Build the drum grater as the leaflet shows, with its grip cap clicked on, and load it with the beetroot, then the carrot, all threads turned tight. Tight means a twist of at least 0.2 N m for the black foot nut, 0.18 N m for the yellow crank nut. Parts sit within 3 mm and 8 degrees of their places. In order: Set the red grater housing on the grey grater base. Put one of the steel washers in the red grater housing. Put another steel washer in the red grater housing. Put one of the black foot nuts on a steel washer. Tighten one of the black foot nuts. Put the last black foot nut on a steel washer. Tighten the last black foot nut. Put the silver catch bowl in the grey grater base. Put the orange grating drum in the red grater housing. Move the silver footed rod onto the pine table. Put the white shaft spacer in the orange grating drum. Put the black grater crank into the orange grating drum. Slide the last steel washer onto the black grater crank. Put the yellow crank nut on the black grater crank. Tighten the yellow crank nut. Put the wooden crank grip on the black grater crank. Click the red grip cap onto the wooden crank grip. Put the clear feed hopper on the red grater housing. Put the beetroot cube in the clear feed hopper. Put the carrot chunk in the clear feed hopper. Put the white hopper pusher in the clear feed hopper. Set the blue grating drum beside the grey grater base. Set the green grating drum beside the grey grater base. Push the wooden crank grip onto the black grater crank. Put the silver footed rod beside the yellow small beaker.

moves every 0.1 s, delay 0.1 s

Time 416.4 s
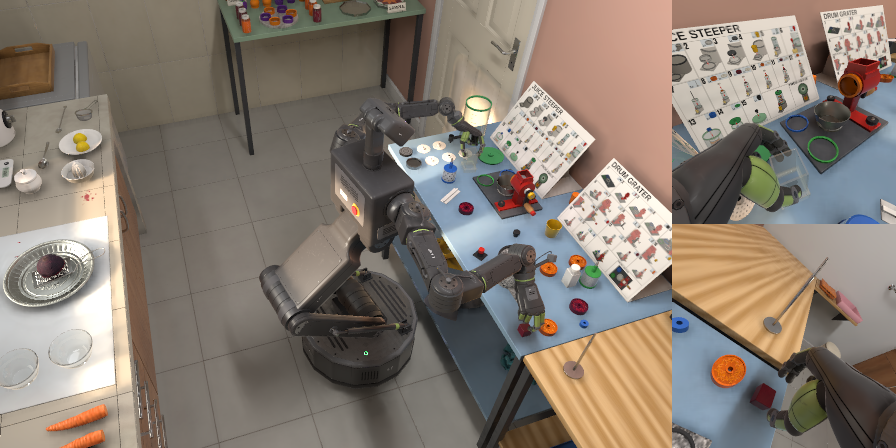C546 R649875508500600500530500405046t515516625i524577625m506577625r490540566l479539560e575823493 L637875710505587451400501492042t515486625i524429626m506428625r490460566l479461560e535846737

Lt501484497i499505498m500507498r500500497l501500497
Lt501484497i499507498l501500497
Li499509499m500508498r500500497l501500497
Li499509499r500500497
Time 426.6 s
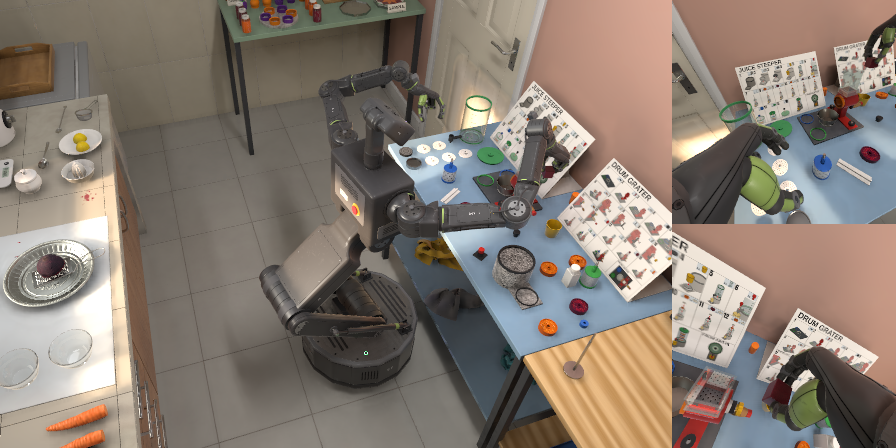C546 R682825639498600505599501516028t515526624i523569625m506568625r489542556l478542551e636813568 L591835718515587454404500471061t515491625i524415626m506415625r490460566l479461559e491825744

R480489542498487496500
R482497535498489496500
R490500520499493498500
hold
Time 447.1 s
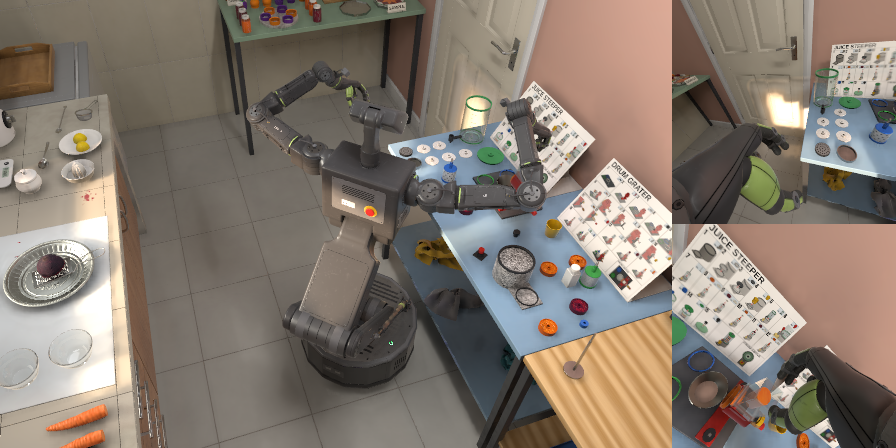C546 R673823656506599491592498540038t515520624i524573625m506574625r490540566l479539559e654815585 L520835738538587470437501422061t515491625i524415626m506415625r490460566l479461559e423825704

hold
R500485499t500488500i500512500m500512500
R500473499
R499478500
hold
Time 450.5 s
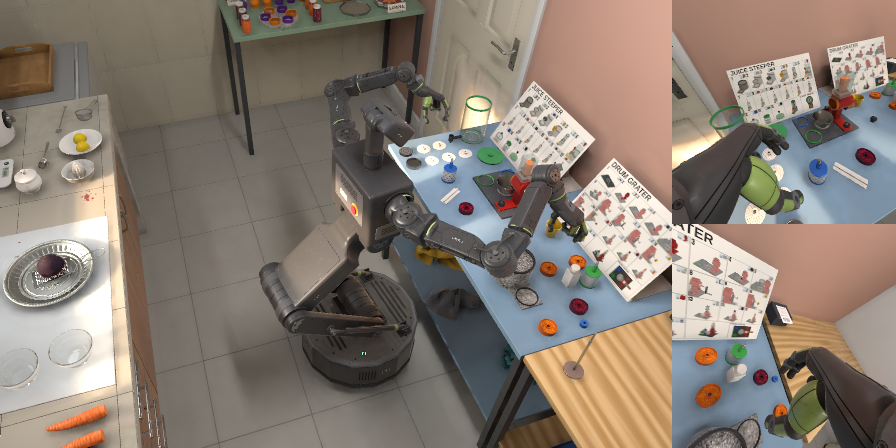C546 R679831558498600493584498446062t515508624i524585625m506585625r490540566l479539559e617816519 L595835715513587453403501475061t515491625i524415626m506415625r490460566l479461559e497825745

R518527499501517498500
R518527500501517498500
R518527500501517499500
R518528500501517499500
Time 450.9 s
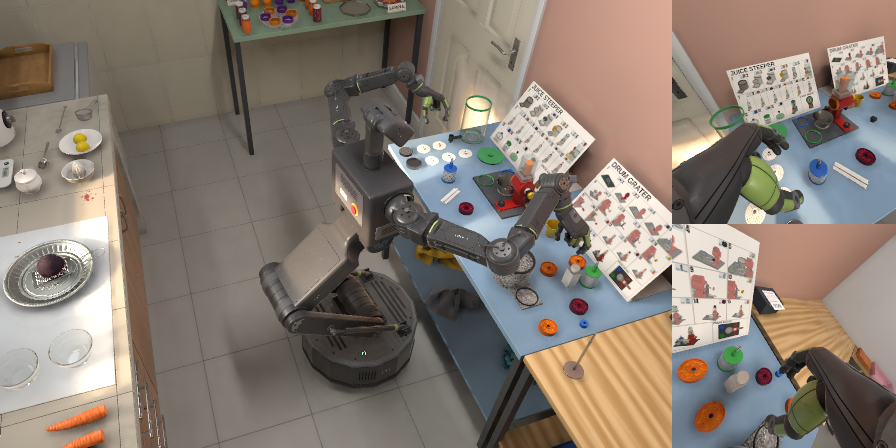C546 R687844558498600496568498427062t515508624i524585625m506585625r490540566l479539559e621818524 L595835715513587453403501475061t515491625i524415626m506415625r490460566l479461559e497825745

R518527499501517498500
R517527499502517498500
R517527499502517499500
R517527500501517499500
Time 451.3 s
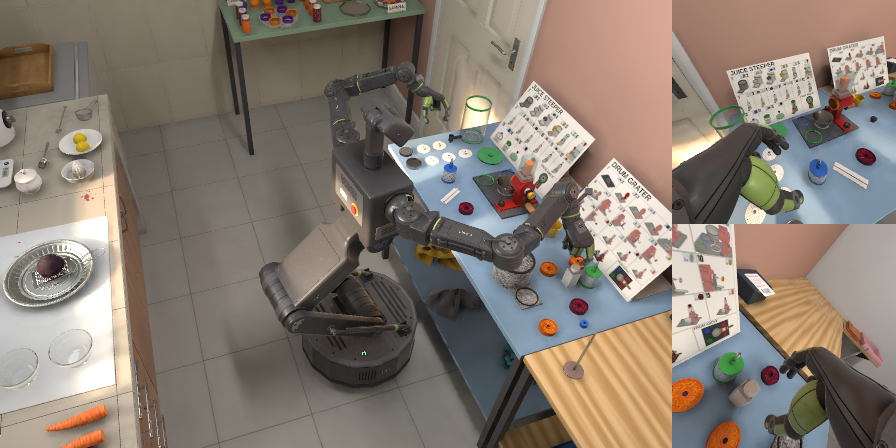C546 R695856558499600498547499412062t515508624i524585625m506585625r490540566l479539559e627821532 L595835715513587453403501475061t515491625i524415626m506415625r490460566l479461559e497825745

R516525500501516498500
R510515500501510498500
hold
hold
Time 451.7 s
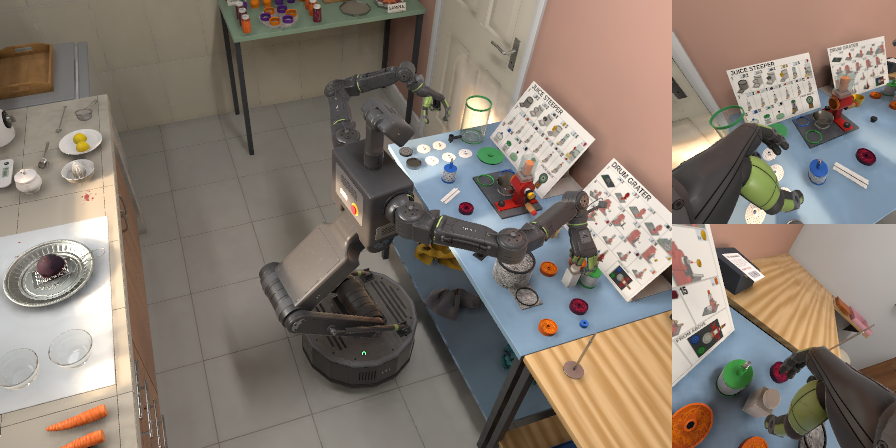C546 R701865558500600500530500404062t515508624i524585625m506585625r490540566l479539559e630823538 L595835715513587453403500475061t515491625i524415626m506415625r490460566l479461559e497825745

R498498499500500500500
R499501500t500506500i500494500m500495500
R498510502500499500500
R496520503501498500500i500495500m500495500
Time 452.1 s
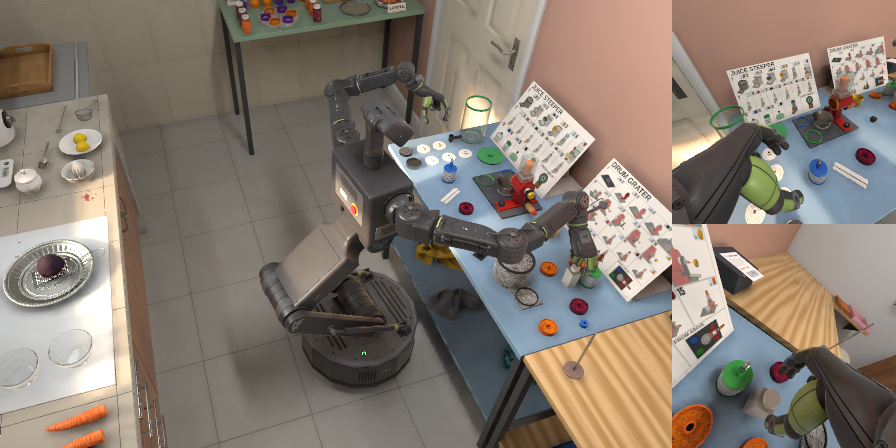C546 R701866558500600500530500404056t515511624i524582625m506583625r490540566l479539559e630824538 L595835715513587453403501475061t515491625i524415626m506415625r490460566l479461559e497825745

R497525501501498501500t500504500i500495500m500495500
R498524500t500504500i500495500m500495500
R499518500t500504500i500495500m500495500
R499510500t500504500i500495500m500495500
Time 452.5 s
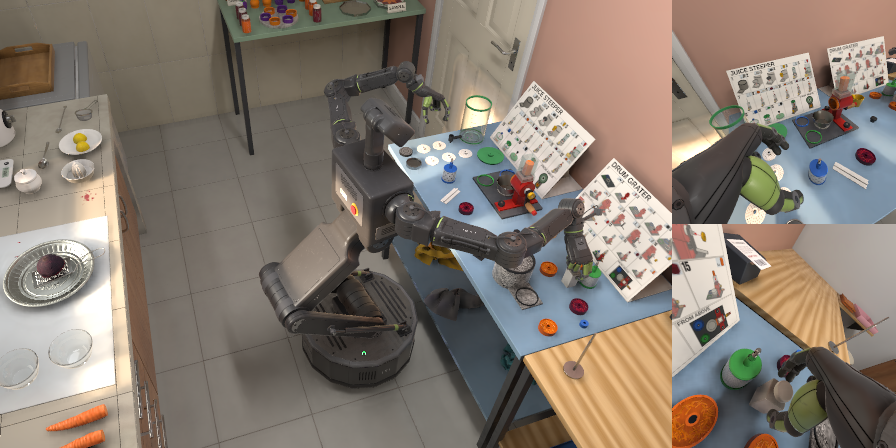C546 R700876559499600501532501405045t515516624i524576625m506577625r490540566l479539559e629828537 L595835715513587453403500475061t515491625i524415626m506415625r490460566l479461559e497825745

R499503500t500504500i500495500m500495500
Rt500504500i500496500m500495500
Rt500504500i500495500m500495500
Rt500504500i500496500m500495500
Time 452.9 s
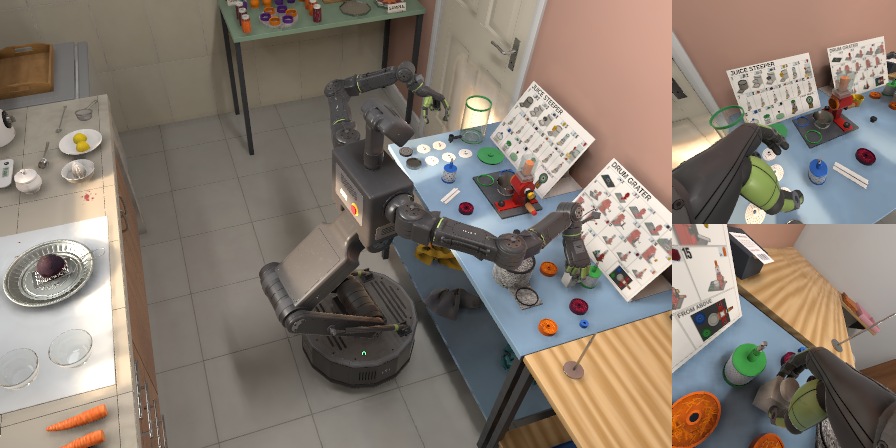C546 R700878559499600501532501405035t515521624i524570625m506571625r490540566l479539559e629828537 L595835715513587453403500475061t515491625i524415626m506415625r490460566l479461559e497825745

Rt500501500i499500500m500499500
Rt500508498i499498499m500497498r500500499l500500499
Rt501515497i499495499m500495498r500500497l500500497
Rt501518496i499492498m500492497
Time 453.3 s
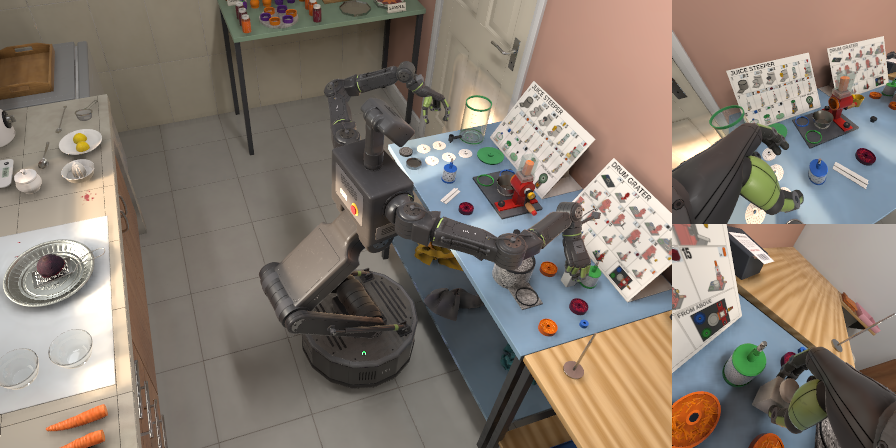C546 R700878559499600501532501405032t515522624i523569625m506569625r490540565l479539559e629828537 L595835715513587453403500475061t515491625i524415626m506415625r490460566l479461559e497825745

Rt501516496r500500497l501500497
Rt501517496i499491498m499491497r500500497l501501498
Rl501501498
Rr500500497l500500498
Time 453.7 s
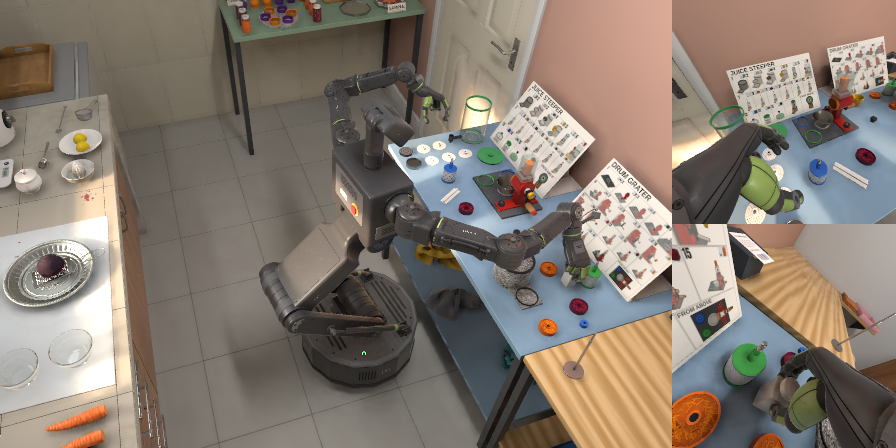C546 R700878559499600501532501405031t515523624i523569625m506569625r490540561l479540555e629828537 L595835715513587453403500475061t515491625i524415626m506415625r490460566l479461559e497825745

hold
R499498499r500501497l500500498
hold
hold
Rr500501498l500501499
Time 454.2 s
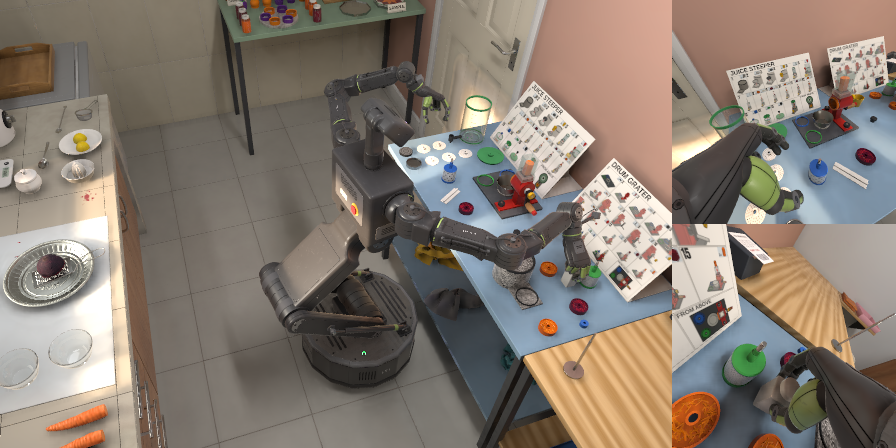C546 R700878559499600501532501405031t515523624i523569625m506569625r490541558l479540552e629828537 L595835715513587453403500475061t515491625i524415626m506415625r490460566l479461559e497825745

hold
R499491500500499499500
R499476501r499501499l500501499
R499461503500496500500
R498452506500491501500
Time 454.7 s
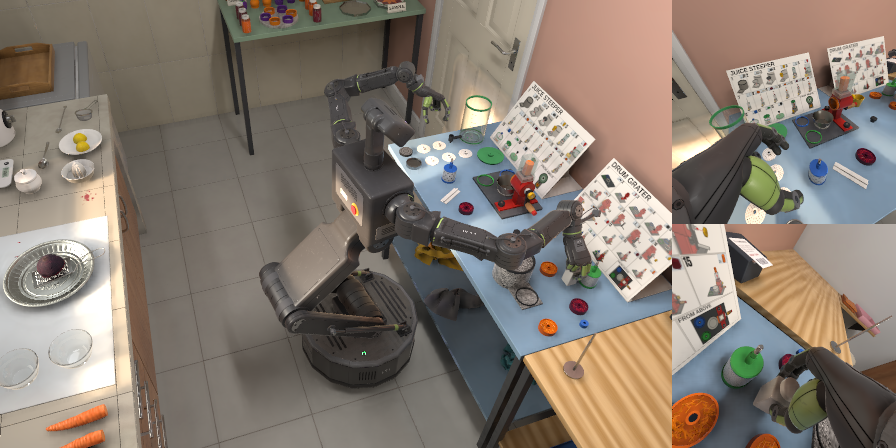C546 R700872559500600501533501406031t515523624i523569625m506569625r490542556l478542551e629825536 L595835714513587453403500475061t515491625i524415626m506415625r490460566l479461559e497825745

R497448508500487500500
R496447509500485500500
R497447509500484500500
R497447510500484500500e497476502
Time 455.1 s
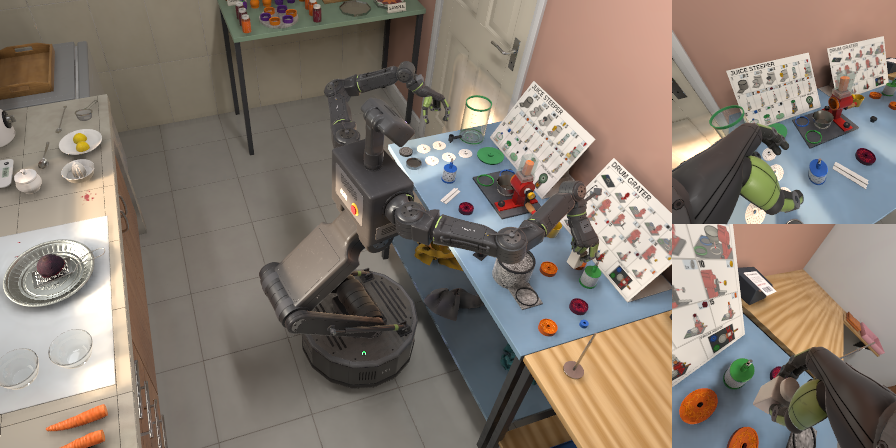C546 R699850562500600501551501414031t515523624i523569625m506569625r490542556l478542551e628817536 L595835715513587453403500475061t515491625i524415626m506415625r490460566l479461559e497825745

R497447511500485500500
R497447511500485500500
R496449513500484500500
R495450517500483500500
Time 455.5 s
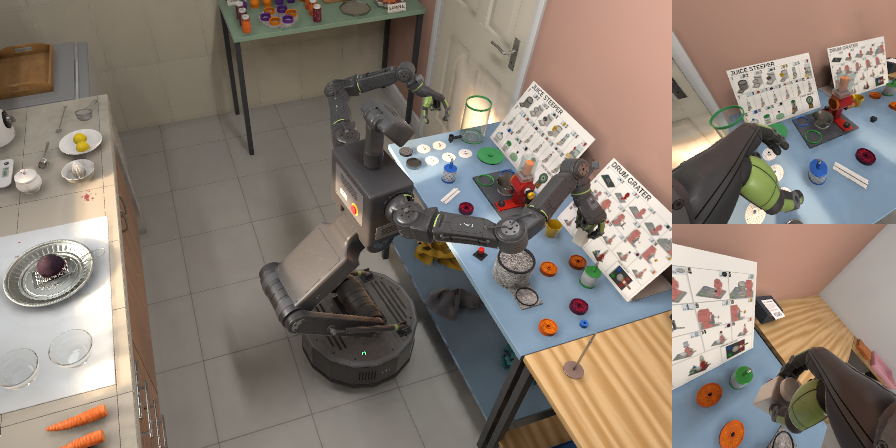C546 R698827567499600500569501428031t515523624i523569625m506569625r490542556l478542551e627807538 L595835715513587453403500475061t515491625i524415626m506415625r490460566l479461559e497825745

R493456524500483500500
R491463532500482499500
R489472539500482499500
R487481545500483500500
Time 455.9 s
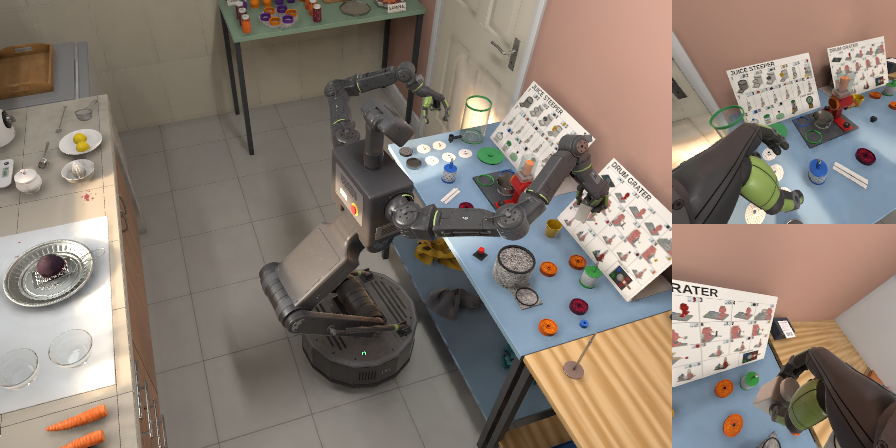C546 R695810579500600500586500449031t515523624i523569625m506569625r490542556l478542551e626799545 L595835715513587453403500475061t515491625i524415626m506415625r490460566l479461559e497825745

R486489549500483500500
R486495551500484500500
R486499551500484500500
R486499551500485500500
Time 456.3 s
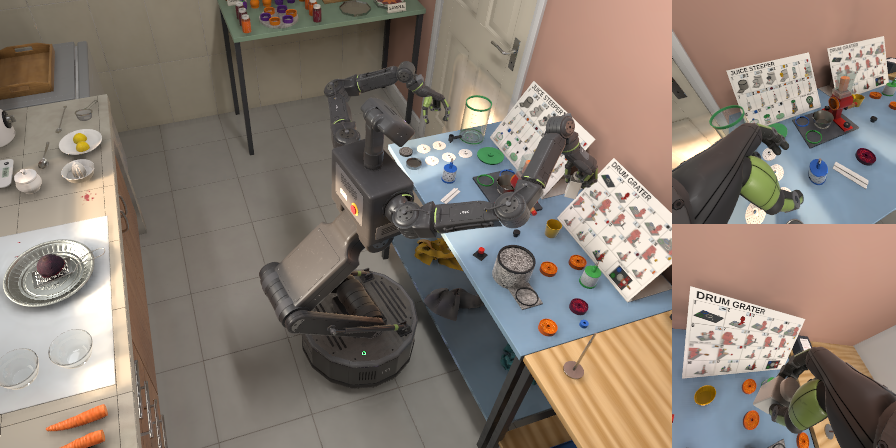C546 R689806600500600499596500471031t515523624i523569625m506569625r490542556l478542551e628797554 L595835715513587453403500475061t515491625i524415626m506415625r490460566l479461559e497825745

R486499550500485500500t500517496r500501500
R486499550501485500500
R487499550501485500500
R487499550501485500500
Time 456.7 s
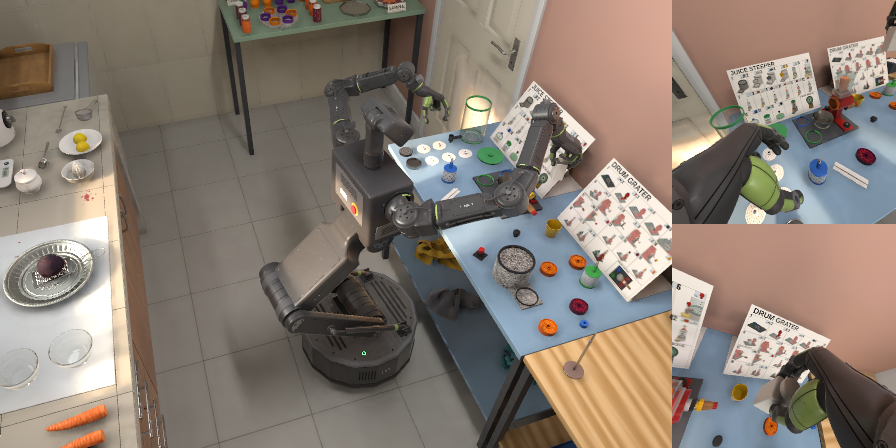C546 R683806622500600499600500494031t514523624i523569625m506569625r490543556l478542551e629795565 L595835715513587453403500475061t515491625i524415626m506415625r490460566l479461559e497825745

R486501550500485500500
R486504549500484500500
R487510548501484500500
R488518545501485500500
